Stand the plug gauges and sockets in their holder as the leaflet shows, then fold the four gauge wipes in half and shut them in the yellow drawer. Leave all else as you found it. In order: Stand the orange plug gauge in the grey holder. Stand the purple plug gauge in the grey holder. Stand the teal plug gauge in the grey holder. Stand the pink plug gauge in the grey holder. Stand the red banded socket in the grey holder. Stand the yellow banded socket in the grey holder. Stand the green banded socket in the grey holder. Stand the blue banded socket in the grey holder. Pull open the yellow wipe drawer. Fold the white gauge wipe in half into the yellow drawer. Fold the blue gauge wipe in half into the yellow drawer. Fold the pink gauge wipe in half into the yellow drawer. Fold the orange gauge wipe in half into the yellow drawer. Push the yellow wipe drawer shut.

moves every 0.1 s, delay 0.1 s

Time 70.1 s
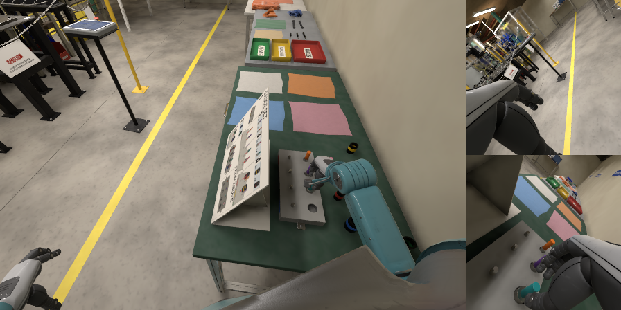C549 R567635342501600506515494599036t516522624i522572625m504572626e582609248 L396634270491598518544520412096t515512623i521394624m504394625e416594167 E480549

hold
hold
R513498506500501500500
R525496512
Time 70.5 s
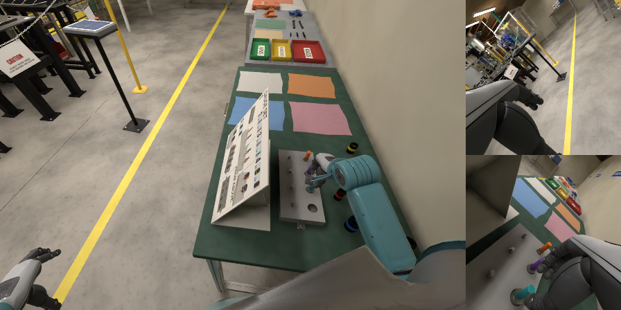C549 R569634343501600506516494599036t516521624i521572625m504573626e583609249 L396634270491598518544520412096t515512623i521394624m504394625e416594167 E480549

R532495515500501500500
R531496516500501500500
R527498521
R522501525500501500500
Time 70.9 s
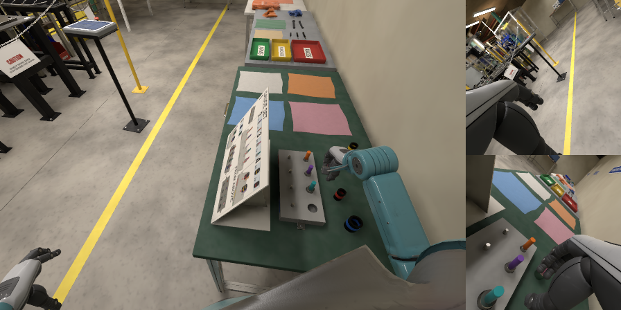C549 R581632350501600505517494598036t516521624i521572625m504573626e588606255 L396634270491598518544520412096t515512623i521394624m504394625e416594167 E480549

R519502527
R518503528
R519503527501501500500
R518503527
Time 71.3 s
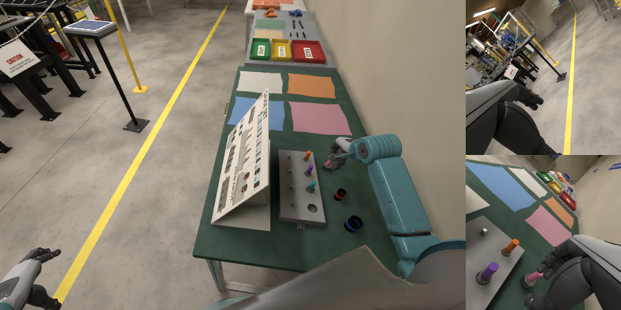C549 R589633362501600505518495598036t516521624i521572625m504573626e591604265 L396634270491598518544520412096t515512623i521394624m504394625e416594167 E480549

R512507526
R506511523500501499500
R502508514
hold
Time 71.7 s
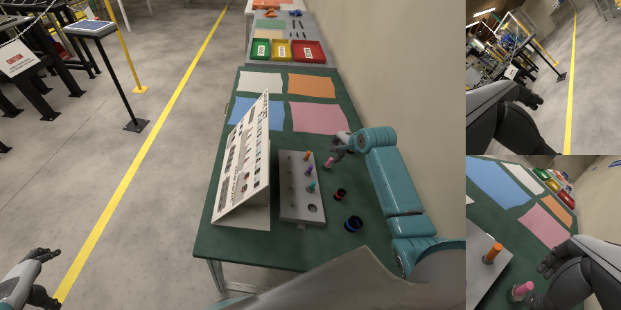C549 R593637371502600505519495598036t516521624i521572625m504573626e590602273 L396634270491598518544520412096t515512623i521394624m504394625e416594167 E480549

R500500500
hold
hold
R500508500t500502500i500499500m500499500
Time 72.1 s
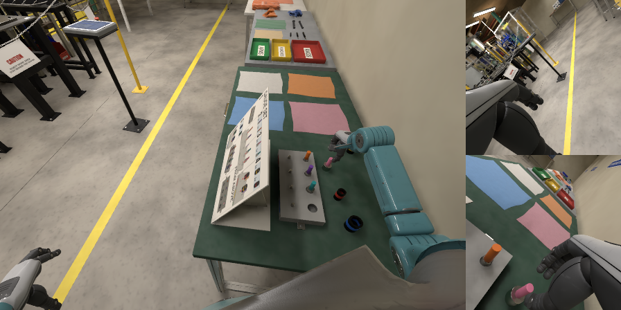C549 R593637371502600506519494598036t516521624i521572625m504573626e590602273 L396634270491598518544520412096t515512623i521394624m504394625e416594167 E480549

R500515499t500507499i500496499m500497499
R500517499t500504500i500496500m500496500
R500514499t500503500i500498500m500498500
R500513500t499499500m500499500
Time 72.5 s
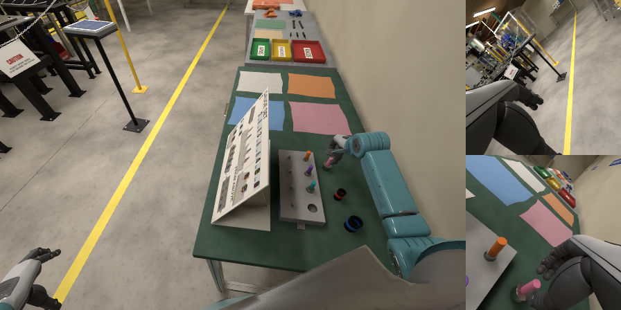C549 R593643371502600505519494598028t516526624i521569625m504569625e589603272 L396634270491598518544520412096t515512623i521394624m504394625e416594167 E480549

R500512500t500501500i500499500m500499500
R500508500t500499500
hold
Rt500499500
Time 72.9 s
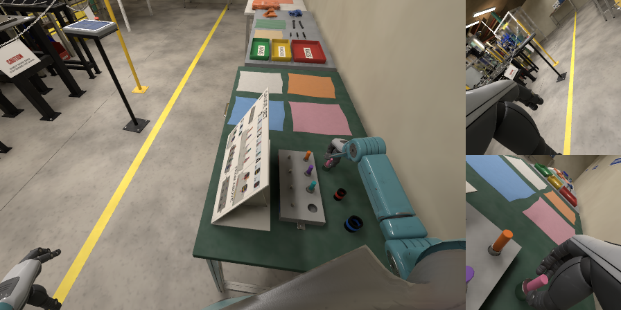C549 R593646371502600506519494598028t515525624i521568625m504568625e588603272 L396634270491598518544520412096t515512623i521394624m504394625e416594167 E480549

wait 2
Rt500504500i500496500m500495500
hold
Rt500504500i500496500m500495500
Rt500504500i500496500m500495500
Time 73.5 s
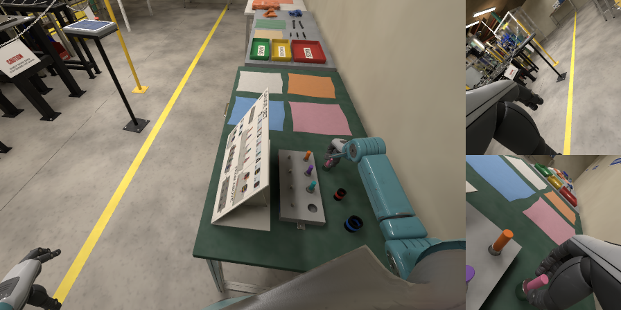C549 R593646371502600506519494598020t515529624i521564625m504564625e588603272 L396634270491598518544520412096t515512623i521394624m504394625e416594167 E480549

Ri500496500m500495500
Rt500503500i500496500m500495500
Rt500504500i501500500m500495500
Ri500501500m500494500
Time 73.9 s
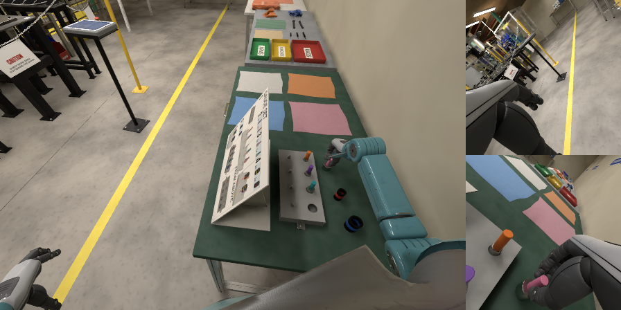C549 R593646371502600506519494598011t516533624i521560625m504558626e588603272 L396634270491598518544520412096t515512623i521394624m504394625e416594167 E480549

Rt499504500i500502500m500494499
Rt499500500i499500500m500499499
Rt500503499i500497499m500499499
hold
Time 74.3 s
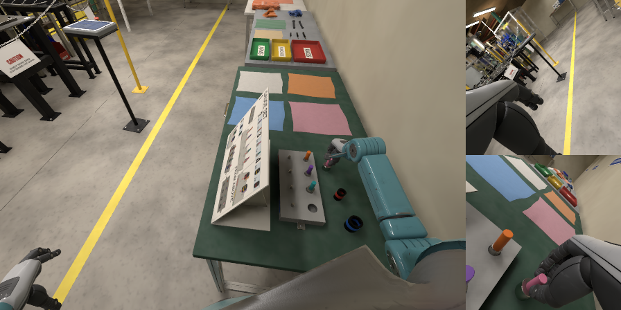C549 R593646371502600506519494598008t515535624i521561625m504554625e588603272 L396634270491598518544520412096t515512623i521394624m504394625e416594167 E480549

Rt500504498i500496499
Rt500505498m500499499
Ri500496499m500498499
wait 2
R499492500m500499500
